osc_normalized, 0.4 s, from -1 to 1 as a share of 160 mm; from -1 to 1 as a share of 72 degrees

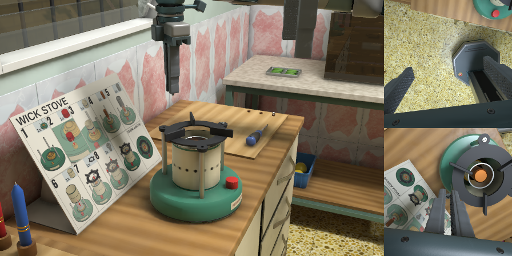R 675 -56 1133, -1 0 -100, -47 88 0, 10. L 436 274 1318, 0 0 -100, 0 -100 0, 128. Base. Camera 563 993 1455, 6 -92 -38, -100 -6 0

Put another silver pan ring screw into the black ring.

[0.049, 0.088, -0.346, 0.003, 0.004, 0.071, 0.90, 0.000, 0.003, -0.001, 0.000, 0.000, 0.000, -1.00, 0.000, 0.000, 0.000]
